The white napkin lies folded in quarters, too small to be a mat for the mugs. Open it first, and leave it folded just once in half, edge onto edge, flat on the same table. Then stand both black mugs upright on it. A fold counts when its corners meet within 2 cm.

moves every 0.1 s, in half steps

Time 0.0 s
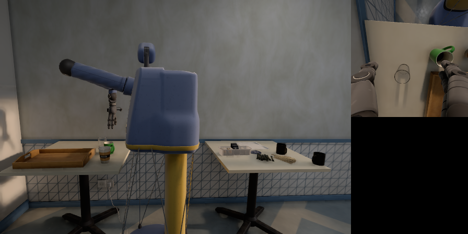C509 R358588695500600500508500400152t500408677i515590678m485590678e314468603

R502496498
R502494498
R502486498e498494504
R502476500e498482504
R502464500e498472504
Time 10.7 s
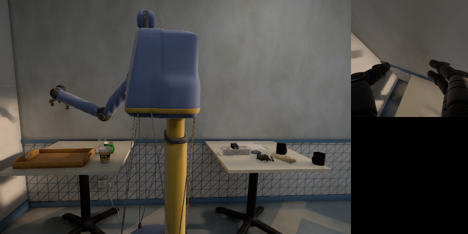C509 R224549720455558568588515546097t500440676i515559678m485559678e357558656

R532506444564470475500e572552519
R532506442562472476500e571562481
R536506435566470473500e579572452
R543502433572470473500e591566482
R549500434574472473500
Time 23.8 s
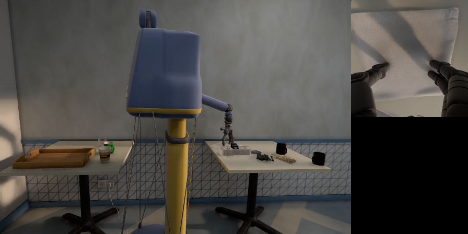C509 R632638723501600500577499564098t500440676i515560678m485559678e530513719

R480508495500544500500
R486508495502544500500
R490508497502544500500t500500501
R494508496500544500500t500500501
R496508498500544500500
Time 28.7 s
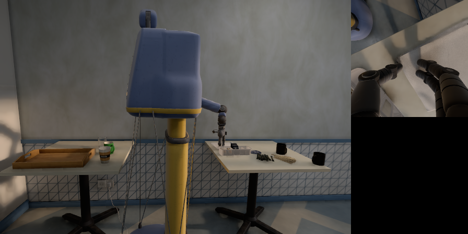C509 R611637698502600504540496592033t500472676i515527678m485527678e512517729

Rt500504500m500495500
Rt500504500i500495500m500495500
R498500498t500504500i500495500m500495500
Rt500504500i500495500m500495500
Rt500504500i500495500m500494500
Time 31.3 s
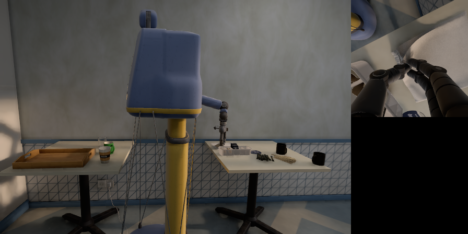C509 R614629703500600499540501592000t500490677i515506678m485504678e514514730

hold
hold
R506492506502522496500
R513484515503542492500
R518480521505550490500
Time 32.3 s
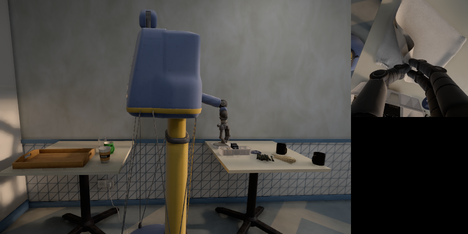C509 R623626711511599501586490550000t500490677i515506678m485504678e513507733

R543492535509552491500e514494495
R547494537509552491500e517498491
R551496535509552491500e521504486
R552494532509552491500e519508485
R554496526511552491500e521508482
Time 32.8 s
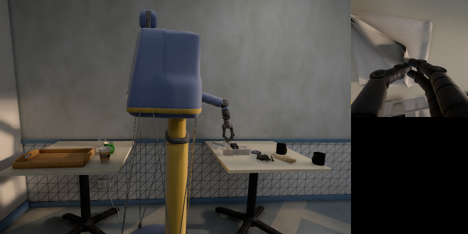C509 R637625721519598501598481503000t500491677i515506678m485503678e518506731

R554496526515550489500e527500484
R558496522515550489500e529502480
R558494520515550489500e528512476
R559496514517550489500e530512474
R561498506519550489500e534506474
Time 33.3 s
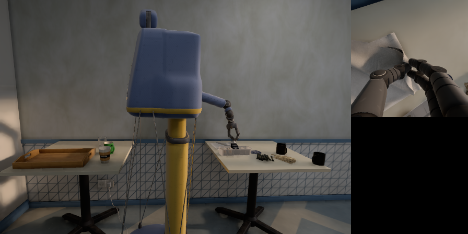C509 R653625727528596502586476456000t500491677i515506678m485503678e525507726

R562498500519548487500
R562498498521546484500e528510476
R564500497521548484500e526518470
R564502493521546484500e530526464
R565502487519536485500e531528460
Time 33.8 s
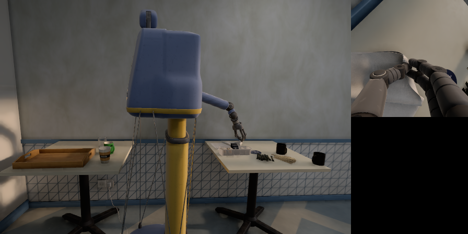C509 R672626727541591503555478419000t500491677i515506678m485503678e533509718

R567502483515524483500e533522460
R568502475513518483500e537520455
R568500469511514483500
R566504465505504486500
R564508465497494488500
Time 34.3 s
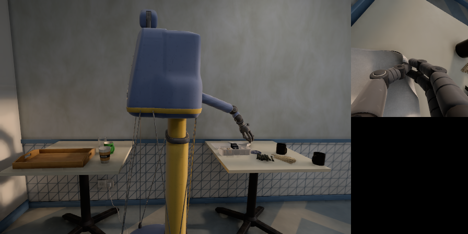C509 R690628721553585504539480410000t500491677i515506678m485503678e543513707

R561512462495490488500
R555518458497492488500
R543520457507504483500
R531518462515514481500
R518516471515514483500
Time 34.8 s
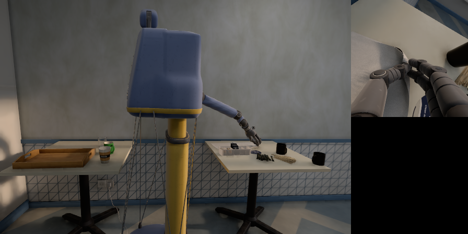C509 R704633711563578505535477409000t500491676i515506678m485503678e550519693

R512510477511512487500t500530482i500475487
R505504486507506491500t500521488i500484491m500486491
Rt500501496i500502497m500504497
Rt500487500i500515500m500517500
Rt500484501i500517501m500519501
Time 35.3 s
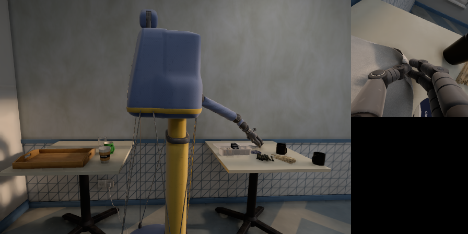C509 R707635708568573505529480406000t500489674i515509676m485508676e550522692

Rt500484502i500516501m500518501
Rt500494501i500507501m500508501
Ri500501500m500502500
hold
hold
Rm500499500
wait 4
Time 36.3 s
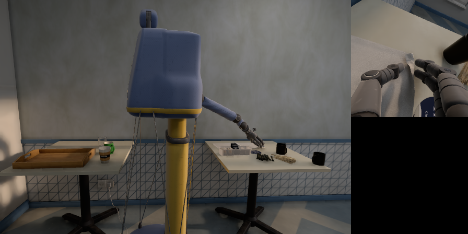C509 R707635708568573505529480406025t500476677i515523678m485523678e549522692

R496494498
hold
R496494498
hold
hold
hold
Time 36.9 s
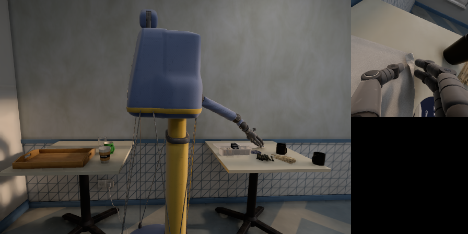C509 R706635708568573505529480406025t500476677i515523678m485523678e549522693

R498494496495502492500
R498494494493504482500
R496502496492506478500
R498508494493504480500
R505504486495502486500
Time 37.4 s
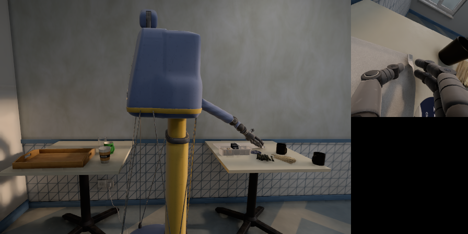C509 R707635707576565499523471407024t500476677i515523678m485523678e544526695

R512498473
R516496467
R516496465
R512496469500500500500
R510496471
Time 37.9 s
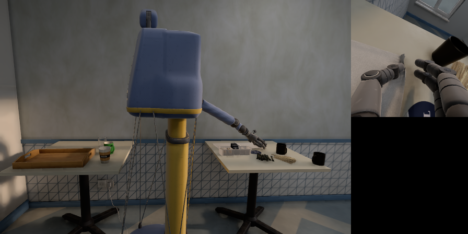C509 R711636700578562498522470407024t500476677i515523678m485523678e547528690

R510496471
R510494469
R508494469
R506494468
R504496468e508512477
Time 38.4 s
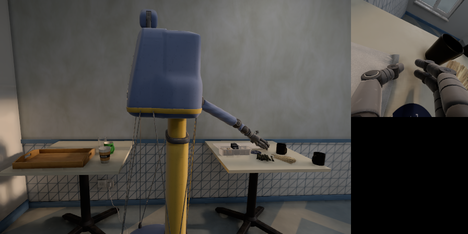C509 R714636692578563498522470407024t500476677i515523678m485523678e549528686

R502492470
R490474475
R483454483
R483464493
hold
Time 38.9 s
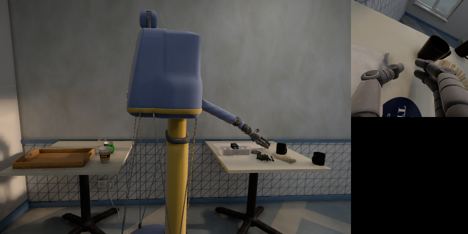C509 R712630687578562498522470407024t500476677i515523678m485523678e545528694

hold
R500496496
hold
hold
hold
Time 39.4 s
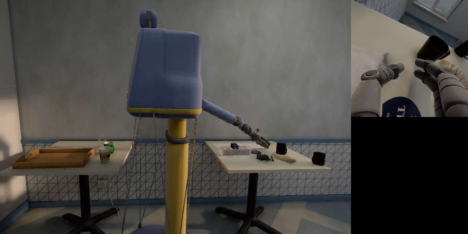C509 R712630687578563498522470407024t500476677i515523678m485523678e545528694

R498494498e504508496
Re502510500
R498496498
Re502510502
Re500514506
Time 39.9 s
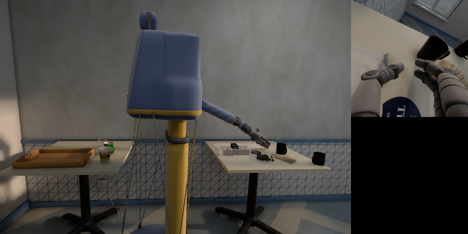C509 R712629687578562498522470407024t500476677i515523678m485523678e544529696

Re499518508
Re501516508
Re501518508
Re501518510
R498494498e499518512
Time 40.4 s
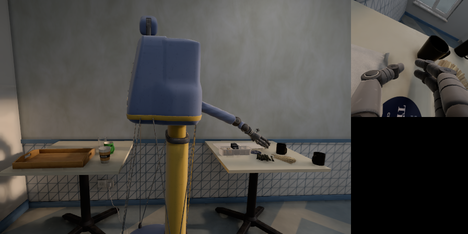C509 R712630687578563498522470407024t500476677i515523678m485523678e542534700

Re499522512
Re499524510
Re499524510
Re499522512
Re501524512
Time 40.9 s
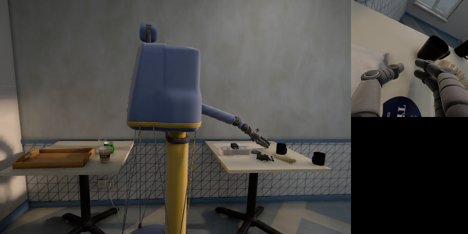C509 R712629688578562498522470407024t500476677i515523678m485523678e541539705

Re501526512
Re499526512
Re499526510
Re501526508
Re501524508
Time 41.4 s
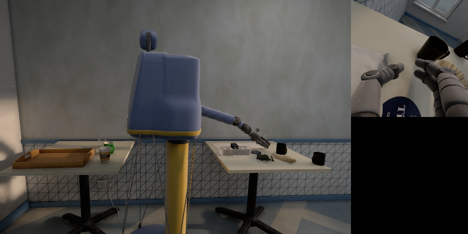C509 R712629687578562498522470407024t500476677i515523678m485523678e540546710

Re501524508
Re501524508
Re501524508
Re503526508
Re501528508
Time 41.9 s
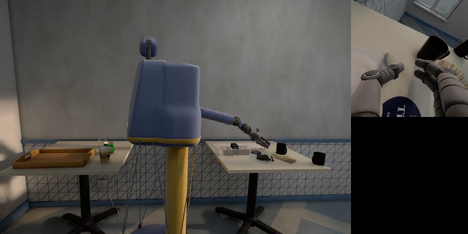C509 R712629687578562498522470407024t500476677i515523678m485523678e539552713

Re501528508
Re501526508
Re502528506
Re502528506
R498498496e502528506
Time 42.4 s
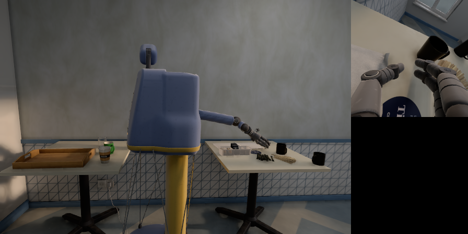C509 R712629687578562498522470407024t500476677i515523678m485523678e538559716

Re502528506
Re502530504
Re502528504
R500496498498500500500e504524502
Re504522502
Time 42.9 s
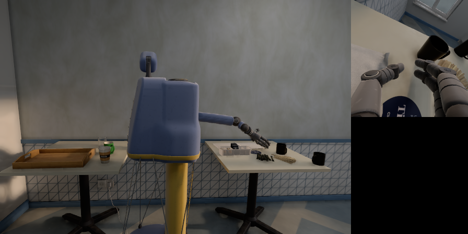C509 R712630687578563498522470407024t500476677i515523678m485523678e538566719

Re504518502
Re502518500
R498498498e502516500
Re502514500
Re502514500
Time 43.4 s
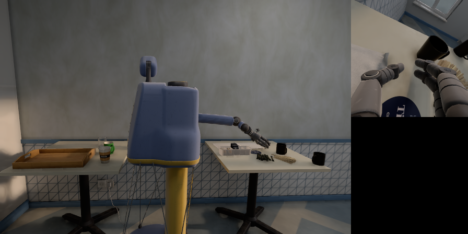C509 R712630687578562498522469407024t500476677i515523678m485523678e538570720

hold
R498498498e502510498
Re504508498
hold
hold
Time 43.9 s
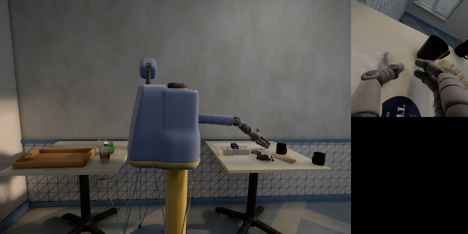C509 R712630687578563498522469407024t500476677i515523678m485523678e538571720

hold
hold
R504486526494500500500t500495500i500505500m500505500e500518494
R510478553486498499500t500494500i500506500m500506500e500520494
R513484567482498499500e504510494
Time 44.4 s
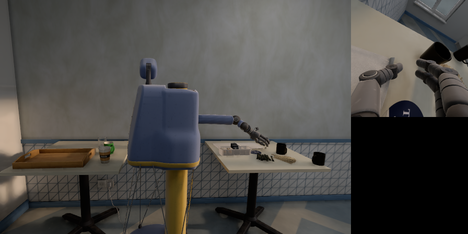C509 R714627695578562494523463410033t500471677i515527678m485527678e538573720

R517496565482498499500
R518508561484498499500
R518518555486496499500
R512530529
R506534504
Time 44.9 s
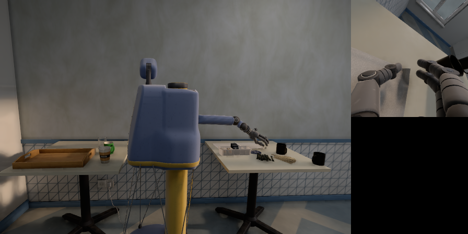C509 R718633707578561488524453415036t500470677i515528678m485528678e541573717

R503524482
R502506474500500500500
R502496468
R504496470
R502498472
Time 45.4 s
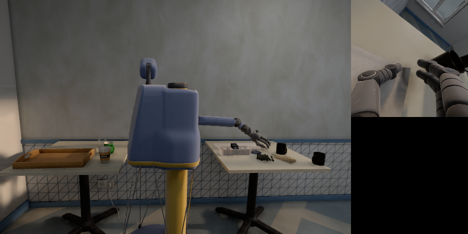C509 R720635701578561488524453415036t500470677i515528678m485528678e542575714

R500498474
R500496474
R502496474
R500496476e505512488
R498496476
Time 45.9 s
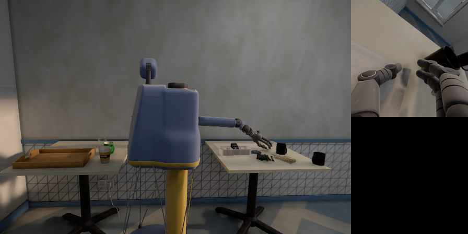C509 R720635695578562488525453415036t500470677i515528678m485529678e543577713

R498498474
R498494474
R494476478
R491460485
R491464493
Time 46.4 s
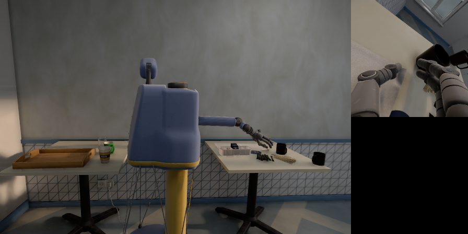C509 R719630689578561488524453415036t500470677i515528678m485529678e542576714

hold
hold
hold
hold
R491482493510510497500t500496500i500504500m500504500
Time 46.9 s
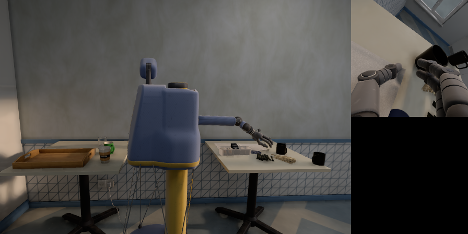C509 R719629689578561488524453415036t500470677i515529678m485529678e542576714

R487468487520522497500t500487500i500513500m500513500
R489462485522526494500t500480500i500520500m500520500
R493468482522526494500t500475500i500525500m500525500e502488504
R495472482524526496500t500479500i500522500m500522500e506500496
R499472480524526496500e509502491
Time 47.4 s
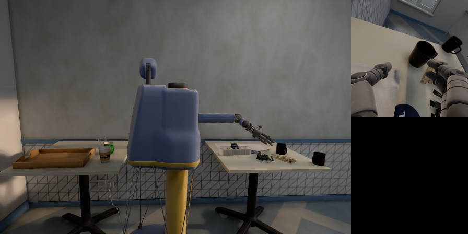C509 R717621685577561482500472404093t500442677i515557679m485557678e541572717

R501474480522526496500e511500489
R503476480522526496500e515502485
R508478477522524494500e521506479
R514482475522524494500e526508472
R520482475522526496500e533508462
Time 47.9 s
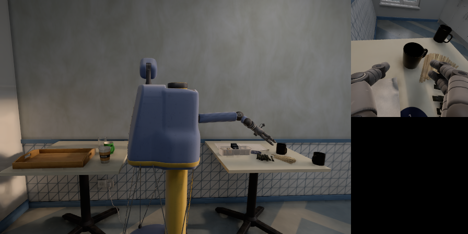C509 R719617680575561477476492403100t500438677i515561678m485561678e545572713

R520484477520524497500e535508459
R513490483514514497500e524506472
hold
hold
hold
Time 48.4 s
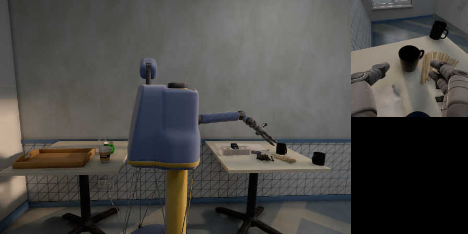C509 R721615677574562475467500405100t500438677i515561678m485561678e549573708

R498496498
hold
hold
R500496498
hold
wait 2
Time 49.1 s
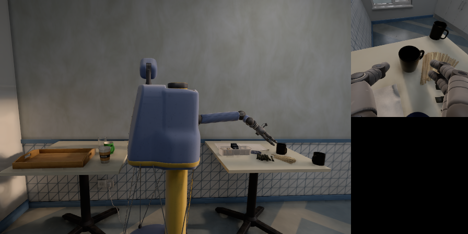C509 R722615677574562475468500405100t500438677i515561678m485561678e549573708

R515514491e522506474
R535530485e541514449
R545540479e548516436
R543536483i500499500m500499500e546514435
R535528485e540510441
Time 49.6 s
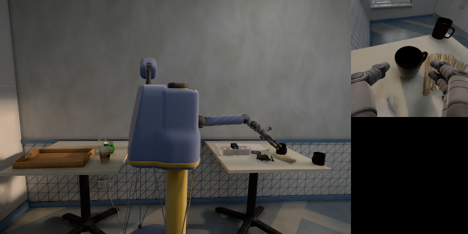C509 R732624674574562474467500406100t500438677i515560678m485560678e557576697

R525520488t500505500i500496500m500496500e537508449
R518512493i500496500m500495500e525506460
R510506493i500496500e518504471
R504500496i500497500m500497500
R500498496t500501500
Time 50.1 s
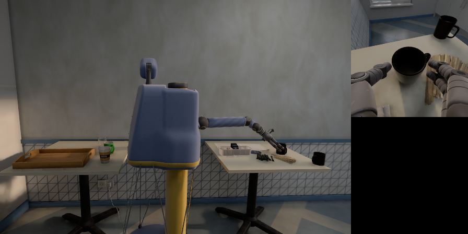C509 R735627672574562474467500406090t500443677i515556678m485556678e562578689

Ri500497500m500497500
Rt500510500i500490500m500490500
Rt500505500i500493500m500493500
R498496498t500511500i500488500m500488500
Rt500512500i500488500m500488500
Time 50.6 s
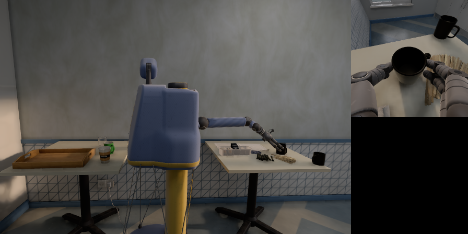C509 R735628672574562475468500405072t500451677i515546678m485545678e562578689

Rt500501500i500499500m500499500
Rt500512497i500490498m500493498
Rt500525494i500481496m500484496
Rt500533491i500474494m500477495
R498494498
R496484500t500534491i500471494m500475495
R492474503
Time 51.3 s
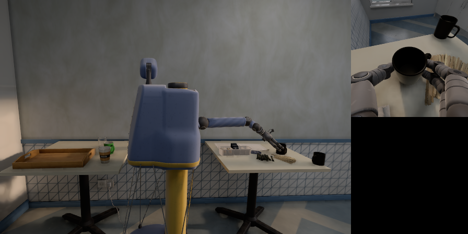C509 R735627672574562475468500405067t500454676i515545678m485542678e562578689

R487460513e501492508
R483454521e499492510
R487466515e500492506
hold
R498496498
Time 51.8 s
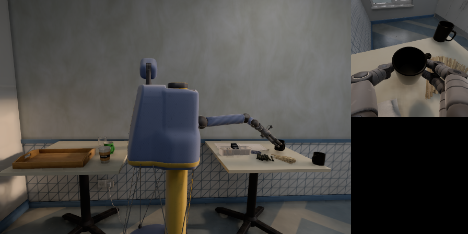C509 R733620676574562475467500405067t500454676i515545678m485542678e560577692

R498494498
R492492505
R476486532500492500500e480494531
R458482563500482500500e454492565
R447484578500478500500e443498572
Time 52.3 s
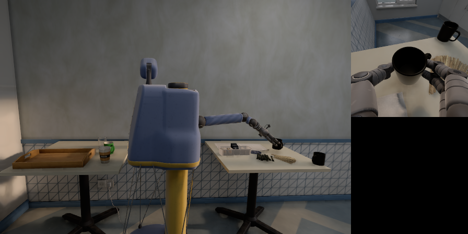C509 R729618684576562480474501403067t500454676i515545678m485542678e554576700

R445488576498478500500e444510560
R447492574500478500500e447518548
R447492576500478498500e446504554
R445498574500478498500e444494556
R441500574500478500500
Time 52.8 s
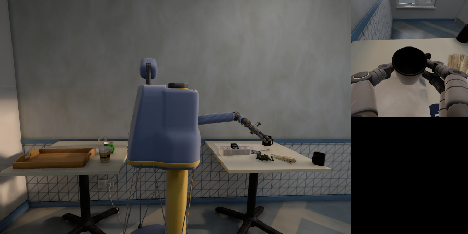C509 R716617705579562496495500400067t500454676i515545678m485542678e539578717

R441508572500478500500
R441512572500478500500
R443518568500478500500
R444520562500478500500e454518525
R461522545
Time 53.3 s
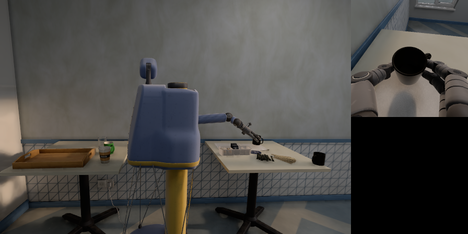C509 R701623725577562512515500401067t500454676i515545678m485542678e524580728

R478522526
R492516507
R496510500
hold
hold
